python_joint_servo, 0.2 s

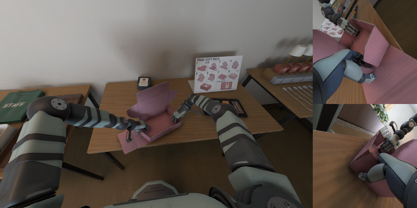R joints 83 21 32 39 -6 -72 -124, 540 -206 823, -3 7 -100, -38 92 8, 6, tips 13 29 104, 17 48 105, 3 48 105, -10 50 101. L joints 103 16 28 97 -5 4 -80, 485 50 834, 6 3 -100, -39 92 0, 44, tips 13 -11 105, 18 -67 106, 4 -67 105, -10 -67 102. Torso joints 788. Base. Camera 134 -9 1518, 64 -7 -76, -11 -99 0
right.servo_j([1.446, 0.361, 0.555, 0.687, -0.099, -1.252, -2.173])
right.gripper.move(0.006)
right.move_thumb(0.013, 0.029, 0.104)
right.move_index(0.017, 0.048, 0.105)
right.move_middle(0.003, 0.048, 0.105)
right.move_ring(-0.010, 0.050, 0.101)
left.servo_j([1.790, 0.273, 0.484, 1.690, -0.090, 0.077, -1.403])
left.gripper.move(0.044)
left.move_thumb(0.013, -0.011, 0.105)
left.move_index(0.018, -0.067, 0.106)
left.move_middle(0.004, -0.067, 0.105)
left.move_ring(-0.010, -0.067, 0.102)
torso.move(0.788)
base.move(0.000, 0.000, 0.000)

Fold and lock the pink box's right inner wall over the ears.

right.servo_j([1.444, 0.362, 0.559, 0.685, -0.100, -1.255, -2.173])
right.gripper.move(0.000)
right.move_thumb(0.013, 0.036, 0.102)
right.move_index(0.018, 0.045, 0.104)
right.move_middle(0.003, 0.047, 0.104)
left.servo_j([1.799, 0.298, 0.514, 1.795, -0.047, 0.198, -1.274])
left.move_thumb(0.013, -0.010, 0.104)
left.move_ring(-0.010, -0.068, 0.102)
